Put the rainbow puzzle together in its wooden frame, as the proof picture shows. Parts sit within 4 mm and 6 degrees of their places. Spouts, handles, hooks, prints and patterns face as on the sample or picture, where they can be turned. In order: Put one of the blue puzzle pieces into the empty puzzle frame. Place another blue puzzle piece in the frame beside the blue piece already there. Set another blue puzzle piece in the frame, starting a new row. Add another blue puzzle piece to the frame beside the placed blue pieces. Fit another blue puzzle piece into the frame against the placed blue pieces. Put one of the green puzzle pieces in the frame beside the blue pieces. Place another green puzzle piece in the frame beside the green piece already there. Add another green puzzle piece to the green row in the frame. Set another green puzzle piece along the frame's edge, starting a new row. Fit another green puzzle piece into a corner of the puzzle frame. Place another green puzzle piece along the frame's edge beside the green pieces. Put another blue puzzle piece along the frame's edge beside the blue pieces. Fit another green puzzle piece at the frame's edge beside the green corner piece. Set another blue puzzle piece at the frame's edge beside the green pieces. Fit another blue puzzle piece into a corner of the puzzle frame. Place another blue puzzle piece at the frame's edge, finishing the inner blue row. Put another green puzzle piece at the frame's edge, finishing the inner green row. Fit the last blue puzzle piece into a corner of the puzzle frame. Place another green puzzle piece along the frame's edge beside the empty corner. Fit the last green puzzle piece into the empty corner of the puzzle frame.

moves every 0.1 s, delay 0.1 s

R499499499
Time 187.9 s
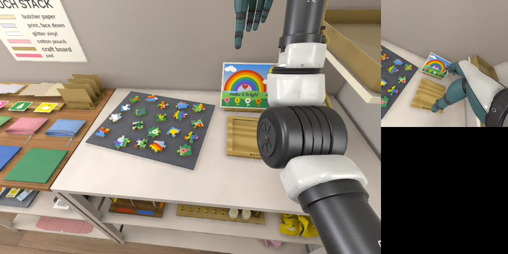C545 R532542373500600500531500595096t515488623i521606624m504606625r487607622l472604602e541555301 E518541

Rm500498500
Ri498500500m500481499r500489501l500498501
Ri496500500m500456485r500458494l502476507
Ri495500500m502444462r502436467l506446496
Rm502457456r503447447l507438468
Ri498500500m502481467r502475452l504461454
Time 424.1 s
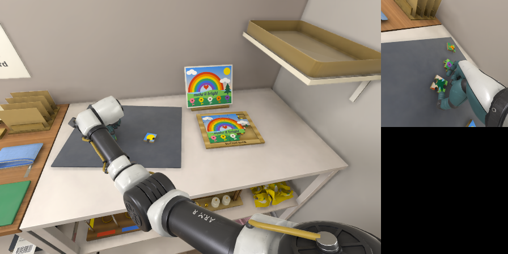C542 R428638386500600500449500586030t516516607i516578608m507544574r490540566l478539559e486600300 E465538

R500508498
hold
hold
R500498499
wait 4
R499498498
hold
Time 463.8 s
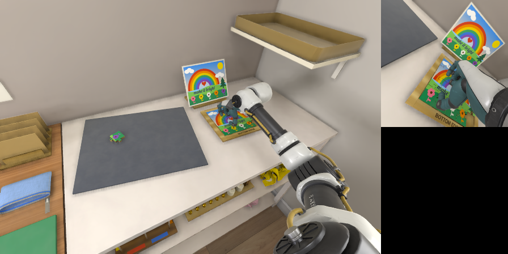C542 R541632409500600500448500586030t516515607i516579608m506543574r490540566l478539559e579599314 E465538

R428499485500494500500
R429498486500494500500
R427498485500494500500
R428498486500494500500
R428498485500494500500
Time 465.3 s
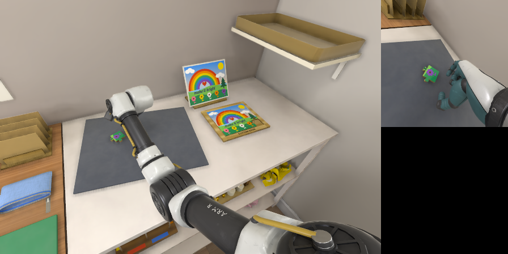C542 R443634390501600500426501567030t516515607i516579608m506543574r490540566l478539559e499605307 E465538

R481511495
R492506497
R498500498500500500500
hold
hold
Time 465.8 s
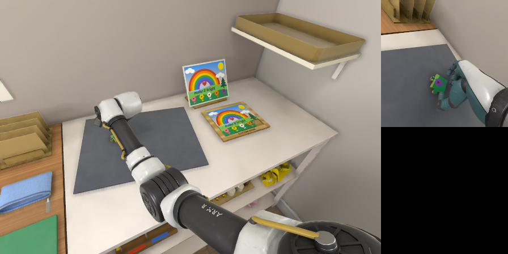C542 R435638389500600500425500566030t516515607i516579608m506543574r490540566l478539559e493602306 E465538

hold
hold
R501499500
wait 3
R500503499
R500508500
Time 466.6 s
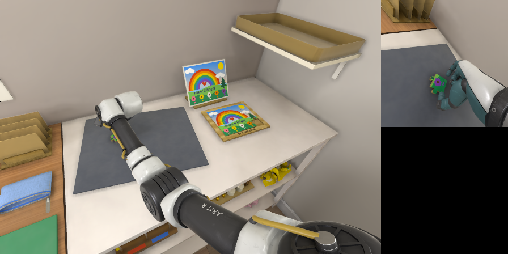C542 R436638389500600500425500566030t516515607i516579608m506543574r490540566l478539559e493602306 E465538

R500511499
R500508499
hold
hold
hold
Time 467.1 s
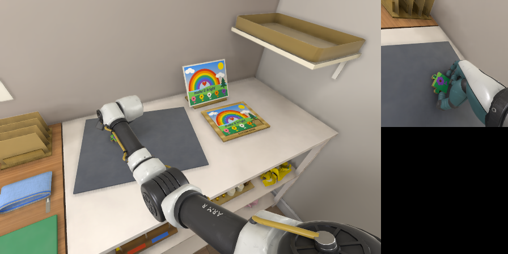C542 R436642389500600500425500566030t516515607i516579608m506543574r490540566l478539559e494603306 E465538

Rt501505500i501494500
Rt502512499i501488500
Ri501488500
Rt501505500i500499499
Rt500503498i501495497m500500498r500501498l501501499
Rt500508497i502491495m500500497r500500497l501501497
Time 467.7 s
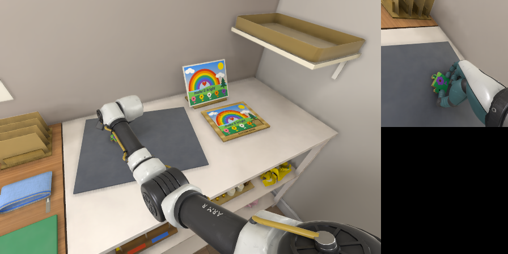C542 R435642389500600500425500566023t517520608i516573609m506543574r490540566l478539559e494603306 E465538

Rt500509496i502488495m500500497
Rt500511497i502487496m500500497r500500497
Rt500513496m500500497r500500497l501501498
Rm500500497l501501498
Rm500500497r500500497l500501498
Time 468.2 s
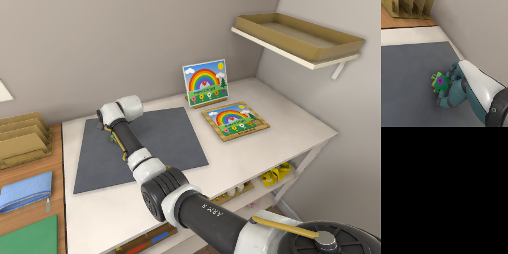C542 R435642389500600500425500566023t517520607i517573608m506544570r490540562l479540556e494602306 E465538

hold
R500497499m500500497r500501497l500500498
R500493498
R504485499500502500500m500500497r500501497l500501498
R510477501500504500500
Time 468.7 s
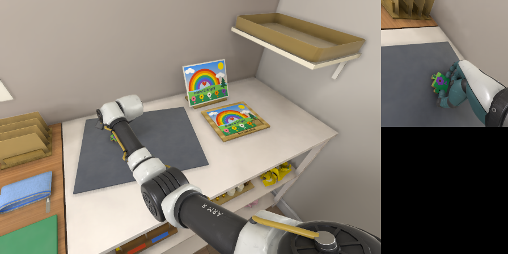C542 R436641389500600500425500566023t516520607i517573608m506544565r490541558l479541553e494602306 E465538

R525475504501509500500
R542479506501515500500m500501499r500501499l500500499
R558487509500521500500
R566493511499524500500
R570497512500526500500
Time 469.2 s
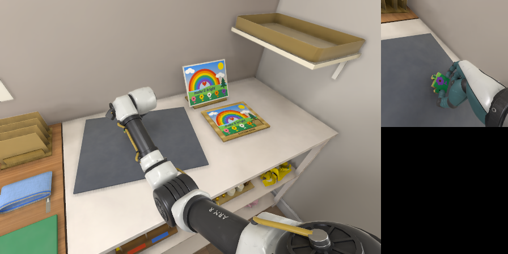C542 R458632394500600500446500584023t516520607i517573608m506545563r490542556l478541551e504610306 E465538

R570499511500526500500
R571499511500526499500
R569498511500526499500
R571498511500526499500
R570498512500526500500
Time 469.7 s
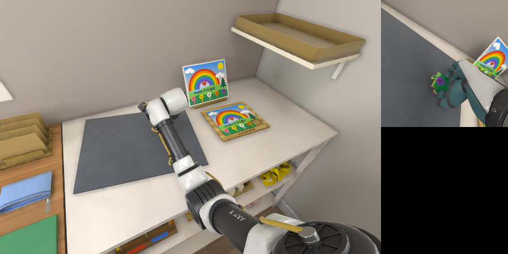C542 R492633400500600500487500599023t516520607i517573608m506545563r490542556l478541551e524617308 E465538

R571498512500526500500
R571498511500526499500
R570498511500526499500
R570498511500526500500
R571498512500526500500
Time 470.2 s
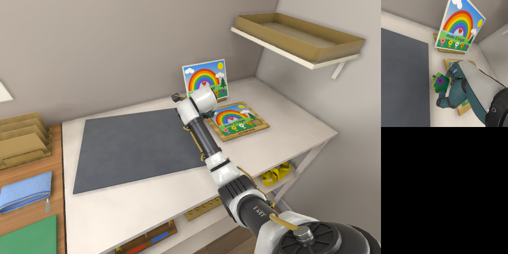C542 R526633406499600500531500595023t516520607i517573608m506545563r490542556l478541551e546615313 E465538

R571498511500526499500
R571498511500527499500
R569498511500526500500
R569497512500526500500
R571498511500526499500
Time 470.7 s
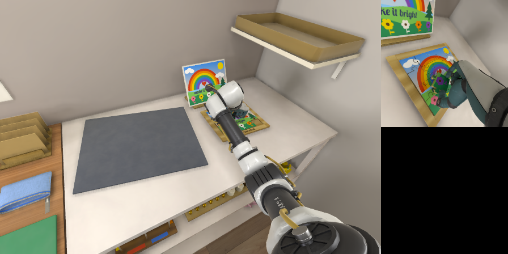C542 R558633412499600500566500575023t516520607i517573608m506545563r490542556l478541551e559608316 E465538

R566500510500524499500
R558504509500522499500
R546508507500517500500
R532513504501512499500
R518512501501507499500
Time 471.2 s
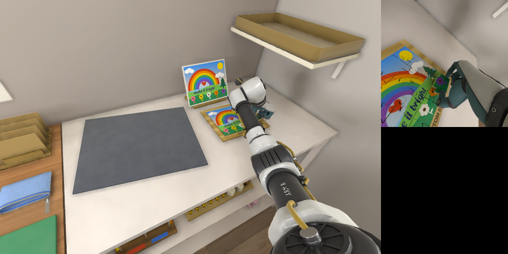C542 R587636417499600500589501546023t516520607i517573608m506545563r490542556l478541551e562597324 E465538

R506506499
hold
hold
hold
hold
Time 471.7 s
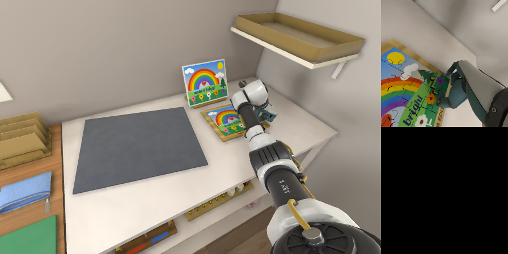C542 R590638418500600500591500542023t516520607i517573608m506545563r490542556l478541551e560596325 E465538

hold
R499498497
hold
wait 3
R500497498497501502500
R500498498495501504500
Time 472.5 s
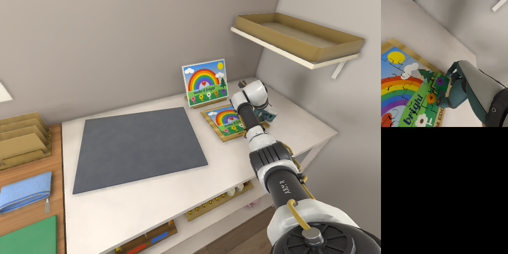C542 R590639418500600500591500542023t516520607i517573608m506545563r490542556l478541551e560595326 E465538

R499499498495500504500
R499501498497500502500
R500501498
R500501498
R500499498500500500500
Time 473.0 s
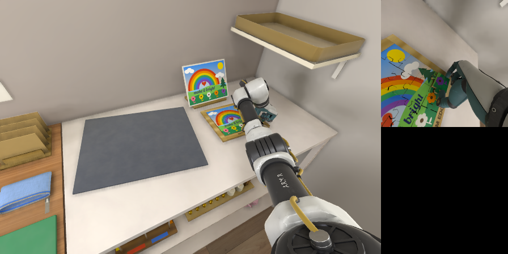C542 R590640417496600494591507541023t516520607i517573608m506545563r490542556l478541551e557591329 E465538

hold
R500498498503500499500
R500500497506500498500
R500500496508500497500
R499499496507500497500
